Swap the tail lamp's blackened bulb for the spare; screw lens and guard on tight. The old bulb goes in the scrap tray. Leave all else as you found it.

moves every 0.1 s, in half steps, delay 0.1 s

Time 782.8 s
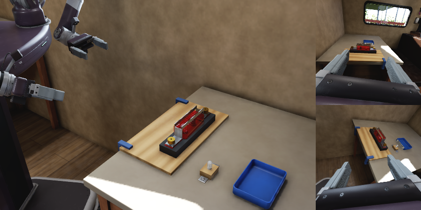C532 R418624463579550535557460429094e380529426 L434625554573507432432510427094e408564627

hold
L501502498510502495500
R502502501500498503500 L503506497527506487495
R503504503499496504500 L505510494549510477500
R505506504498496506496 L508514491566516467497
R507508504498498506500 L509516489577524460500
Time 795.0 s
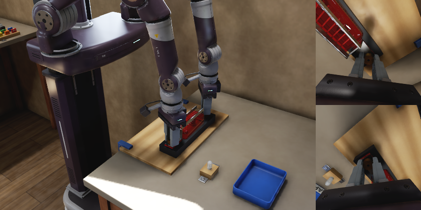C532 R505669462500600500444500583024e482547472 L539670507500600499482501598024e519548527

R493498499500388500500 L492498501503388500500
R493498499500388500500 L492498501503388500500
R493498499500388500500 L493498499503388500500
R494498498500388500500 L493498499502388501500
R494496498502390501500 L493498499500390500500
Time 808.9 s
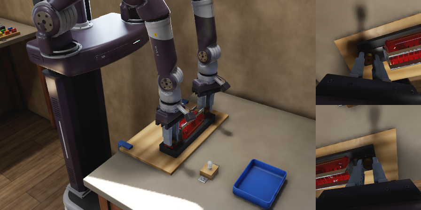C532 R504669462500600500433500426024e482546471 L538669507500600500409500459026e521546525

R496498499500592500500 L497498500499594502500
R498498499500606500500 L500498500499606502500
R500498500499612502500 L500498500499610502500
R500498500499612502500 L499498502499612502500
R499500502500612500500 L499498502499612502500
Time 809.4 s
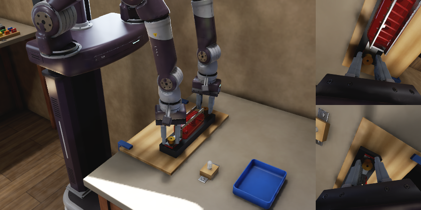C532 R504669462500600499400500507033e482546471 L538669507500600500412500547033e521546525

R499500502500612500500 L499498502499612502500
R499498502499612502500 L497498500499612502500
R499498502499612502500 L499498502499612502500
R497498500500612500500 L500498500499612502500
R497498500500610500500 L500498500499612502500
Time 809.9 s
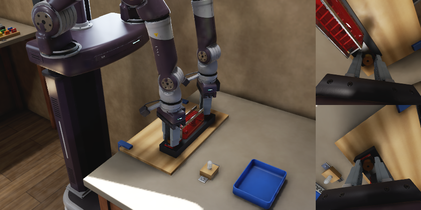C532 R504669462500600499456500590033e482546472 L538669507500600500497500600033e521546525

R499498502500612500500 L497498500499612502500
R499498502500612500500 L497498500499612502500
R499498502500612500500 L499498502499612502500
R497498500500612500500 L499500502499612502500
R497500500499612502500 L499500502497612500500
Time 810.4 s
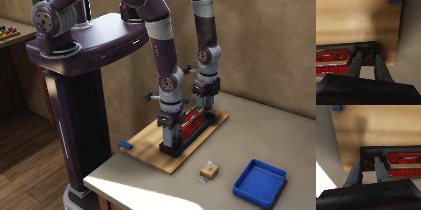C532 R504669462500600500556500583033e482546471 L538669507500600500585500553033e521546525

R499500502499610502500 L500498500497612500500
R499498502500612500500 L499498502500612500500
R499498502500612500500 L497498500500612500500
R497498500500612500500 L497498500499612502500
R499498502500612500500 L499498502499612502500
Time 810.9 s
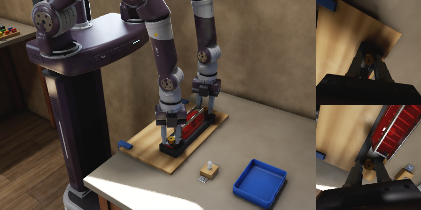C532 R504669462500600500600500494033e482546471 L538669507500600500588500453033e521546524

R500498500500612500500 L499498502497610500500
R499498502499610502500 L500498500497610500500
R497498500497612500500 L499498502499612502500
R500498500497610500500 L497498500499610502500
R500498500500598500500 L497498500497598500500
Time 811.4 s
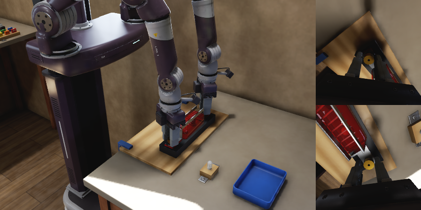C532 R504669462500600500545500410033e483546471 L538669507500600500504500400033e521546524

R499498502500574500481 L500498500498576499481
R497498500500514500500 L499498502500514500500
R499498502500452500500 L499498502500452500500
R499498502500412500500 L497498500501412498500
R499498502501394498500 L499498502501394498500
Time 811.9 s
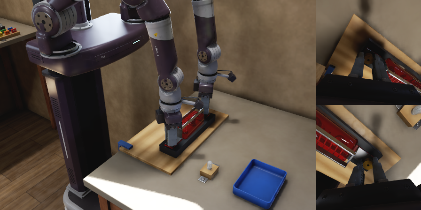C532 R504669462500600500529500404024e483546471 L538669507500600500488500401025e521546525

R497498503501388498500 L499498502501388498500
R497498503501386498500 L499498502503388500500
R497498503500386500500 L497498503503388500500
R496498505500388500500 L497498503503388500500
R496498505503388500500 L497498503503388500500
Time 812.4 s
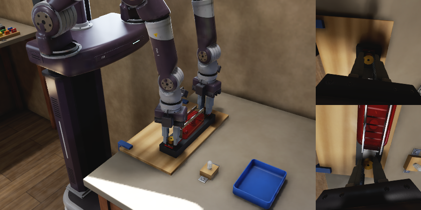C532 R505669462500600500597500477024e482546471 L538669507500600499579499439025e521546524

R496498505503388500500 L496498505503388500500
R493498505500386500500 L496498505503386500500
R493498505500388500500 L496498505503388500500
R493498505502386501500 L496498505503388500500
R492498503502388501500 L495498503503388500500
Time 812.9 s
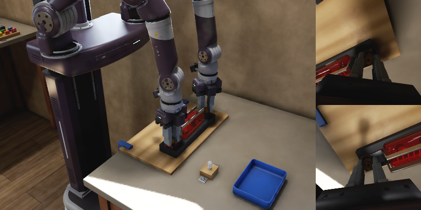C532 R505669462500600499569500572024e482546471 L539669506500600500593500538025e521546524

R492498503502388501500 L495498503503386500500
R492498503502388501500 L495498503503388500500
R492498503502388501500 L495498503503388500500
R492498501502386501500 L495498503503388500500
R492498501502386501500 L493498502503388500500
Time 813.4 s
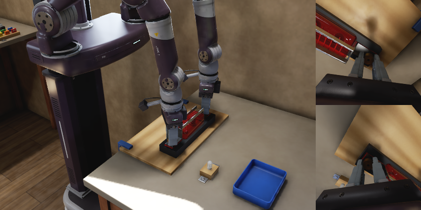C532 R505669462500600500472501596024e482546472 L539669507500600499513501599025e521546524

R492498501502388501500 L493498502504388498500
R493498499500388500500 L493498502503388500500
R493498499500388500500 L493498502503388500500
R493498499500388500500 L493498502503388500500
R493498499500388500500 L494498500502388501500
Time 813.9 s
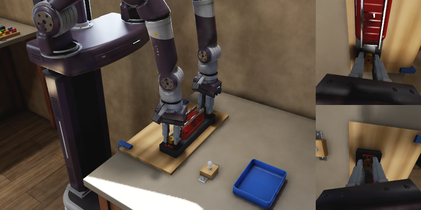C532 R505668462500600500403500524024e482546472 L539669507500600500421501562025e521546524

R494498498502388501500 L494498500502388501500
R494498498502390501500 L494498500503390500500
R496498499500402500500 L496498499503402500500
R496498499500418500500 L496498499503418500500
R496498499501452498500 L496498499500452500500
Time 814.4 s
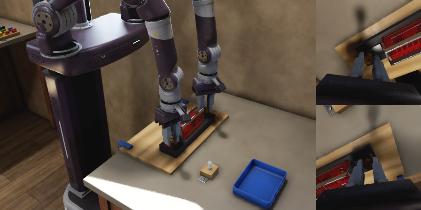C532 R504668462500600500425500434024e482546472 L538669507500600500405500470025e521546524

R496498499500484500500 L496498499500484500500
R496498499500498500500 L496498499500498500500
hold
hold
R497498500500532500510 L496498499500534500510
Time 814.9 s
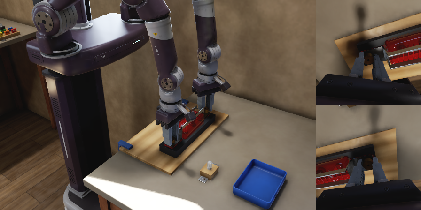C532 R504668462500600500435500424024e482546471 L538669507500600500410500457025e521546524

R497498500500568500509 L496498499499568502509
R497498500500592500500 L497498500499592502500
R498498499499604502500 L500498500499604502500
R500498500499610502500 L500498500499610502500
R499498502499614502500 L500498500499612502500
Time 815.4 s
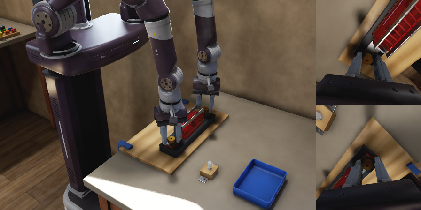C532 R504668462500600500401500486033e482546471 L538669507500600500404500528034e521546524

R497498500499612502500 L499498502499612502500
R497498500499612502500 L497498500499612502500
R499500502500612500500 L497498500499612502500
R499500502500612500500 L499498502499612502500
R499498502499612502500 L499498502499612502500
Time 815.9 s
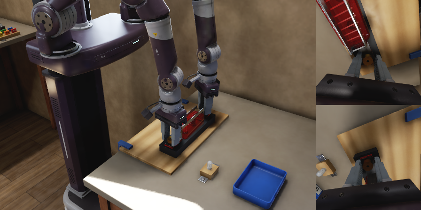C532 R504668462500600500438500579033e482546471 L538669507500600500476500597034e521546524

R499498502499612502500 L500498500499612502500
R497498500500612500500 L499498502499612502500
R497498500500612500500 L499498502499614502500
R499498502499610502500 L497498500499612502500
R499500502499612502500 L497500500499612502500
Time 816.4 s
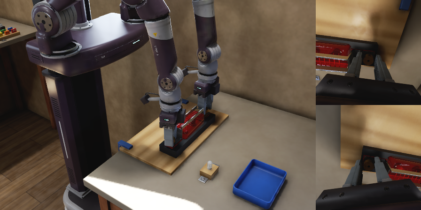C532 R504668462500600500537500593033e482546471 L538669507500600500572500569034e521545524

R500498500500614500500 L499500502499612502500
R500498500500612500500 L499498502499612502500
R499498502499612502500 L499498502499612502500
R497498500499612502500 L499498502497612500500
R500498500498612499500 L499498502497612500500
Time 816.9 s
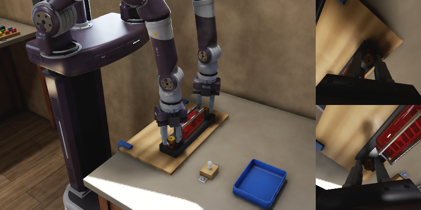C532 R504668462499600500599501515033e483546471 L538669507500600500596500473034e522546524

R500498500498612499500 L497498500500612500500
R499498502500612500500 L498498499500612500500
R497498500499612502500 L500498500499612502500
R497498500499612502500 L499498502499612502500
R499498502500610500500 L499498502497610500500
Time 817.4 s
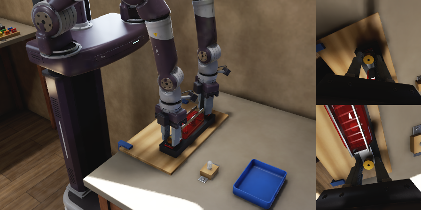C532 R504668462500600500562500422033e483546471 L538669507500600500525500403034e522546524

R499498502500598500500 L499498502497598500500
R497500500499576502481 L499498502499574502481
R497500500497514500500 L497498500500514500500
R499498502498452499500 L498498499501452498500
R499498502501412498500 L499498502501412498500
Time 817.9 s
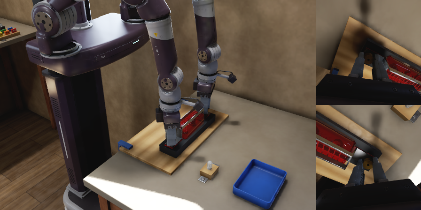C532 R504668462500600500514500401024e483546471 L538669507500600500472500404024e522545524

R499498502501394498500 L499498502501394498500
R499498502501388498500 L499498502501388498500
R499498504500388500500 L499498502501388498500
R499498504500386500500 L497498503501388498500
R496498505503388500500 L497498503503388500500
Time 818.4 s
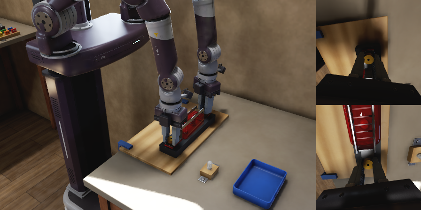C532 R504668461500600499590500457024e483546471 L538669507500600499565499424024e522545524

R496498505503388500500 L497498503503390500500
R495498506502386501500 L496498505503388500500
R495498506502386501500 L496498505503388500500
R493498505503388500500 L496498505503388500500
R493498505502388501500 L496498505503388500500
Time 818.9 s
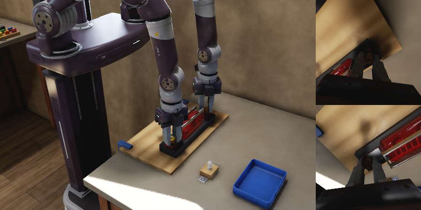C532 R505668462500600500582500557024e483546471 L539669506500600499598500518024e522545524

R492498503502388501500 L496498505503388500500
R492498503502388501500 L493498505503388500500
R492498503502388501500 L493498505503388500500
R490498502502388501500 L493498505503388500500
R490498502502388501500 L493498505503388500500
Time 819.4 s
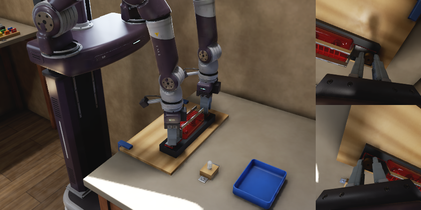C532 R505668462500600500492500600024e482546472 L539669507500600499534501594024e522545524

R492498501502388501500 L493498502503388500500
R492498501502388501500 L493498502503388500500
R493498499500386500500 L493498502502388501500
R493498499500386500500 L493498502502388501500
R493498499500390500500 L494498500503388500500
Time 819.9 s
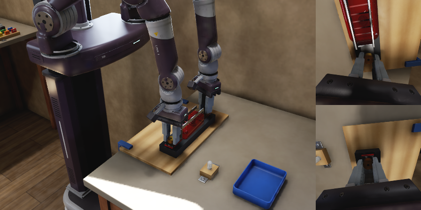C532 R505668462500600500410500543024e482546472 L539669507500600500436500576024e522545524

R494498498500388500500 L494498500501388498500
R494498498500388500500 L494498500501388498500
R494498498500390500500 L494498500500392500500
R497498497500402500500 L496498499500402500500
R497498497500420500500 L496498499501420498500
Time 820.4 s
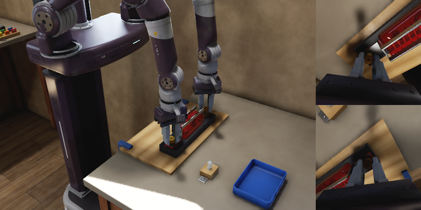C532 R504668462500600500416500446024e482546472 L538669507500600499401500485024e522545524

R497496497501452498500 L496496499503452500500
R498494499 L497494500
R498494499 L497494500499498502500
R498496499498500499500
hold
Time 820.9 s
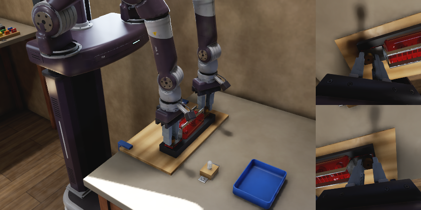C532 R504668462500600501435501424024e482545471 L538668507500600500410500457024e522545524

hold
R497488497500510500500 L497492500
R495482493499524502500 L497486500
R493484486499548502500 L505484504500502500500
R489494482500570500500 L511488509500504500500
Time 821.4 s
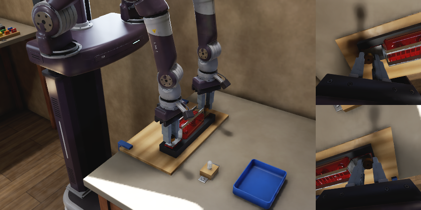C532 R504665461500600500426500433024e481544471 L538666507500600500410500457024e522543524

R490498478500588500500 L518494516500508500500
R491498477499596502500 L526498519500512500500
R490498475499600502500 L532498525500514500500
R488498477499598502500 L535498527501516498500
R488498477499600502500 L535504527501518498500
